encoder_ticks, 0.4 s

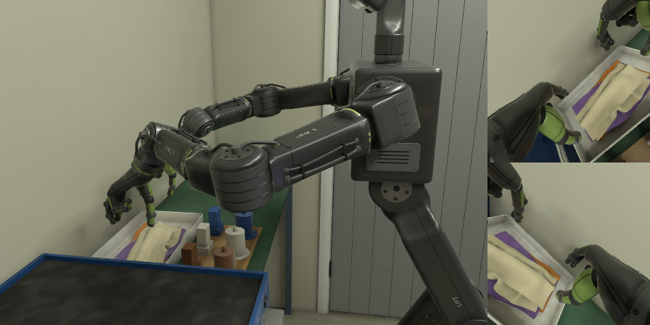R joints 79 18 -88 83 43 -64 63, 610 -6 128, 10 2 -99, 98 19 10, 58, tips 15 10 125, 24 84 125, 7 83 125, -10 40 66, -21 39 60. L joints 73 42 -75 91 56 -66 40, 586 183 126, -5 1 -100, -98 20 5, 84, tips 12 -5 124, 21 -103 125, 4 -104 125, -10 -40 65, -21 -39 58. Torso joints 479. Base. Camera 151 1067 532, 19 -94 -28, -98 -19 -2
2952,2256,1044,2987,2532,1320,2770,58,15,10,125,24,84,125,7,83,125,-10,40,66,-21,39,60,2875,2525,1190,3084,2688,1301,2502,84,12,-5,124,21,-103,125,4,-104,125,-10,-40,65,-21,-39,58,479,0,0,2048

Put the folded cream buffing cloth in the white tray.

2964,2288,1055,3046,2526,1293,2787,96,16,-12,123,24,103,125,7,106,125,-10,40,67,-21,39,59,2878,2549,1199,3127,2668,1299,2525,96,15,12,123,24,-105,124,6,-107,125,-10,-40,65,-21,-39,59,479,0,0,2048
